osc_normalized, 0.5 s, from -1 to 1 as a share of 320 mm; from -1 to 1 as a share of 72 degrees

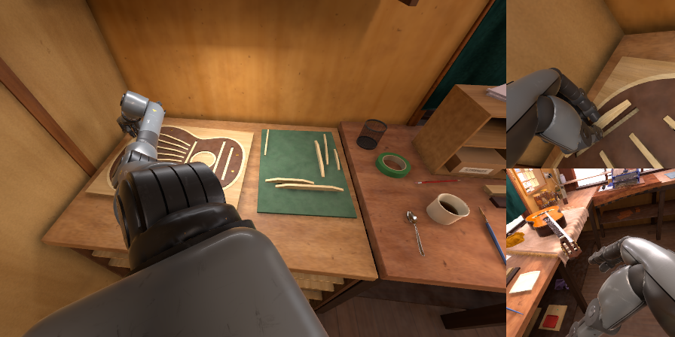R 416 -426 1244, 47 60 -65, 77 -64 -3, 96, tips 17 -13 122, 29 106 123, 6 107 125, -18 107 121. L -33 912 917, -8 2 -100, 47 -88 -6, 2, tips 17 -37 123, 24 -56 125, 6 -54 124, -13 -42 57. Base. Head 62 48. Camera 86 70 1477, 31 59 -75, 89 -46 0

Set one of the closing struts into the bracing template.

[0.000, 0.000, 0.000, 0.000, 0.000, 0.000, -1.00, 0.000, 0.000, 0.000, 0.000, 0.000, 0.000, 0.000, 0.000, 0.000, 0.000, 0.000, 0.000, 0.006, -0.008, -0.035, -0.002, 0.002, -0.035, 1.00, 0.000, 0.000, 0.000, 0.000, 0.000, 0.000, 0.000, 0.000, 0.000, 0.000, 0.000, 0.000, 0.000, 0.000, 0.000, 0.000, 0.000]
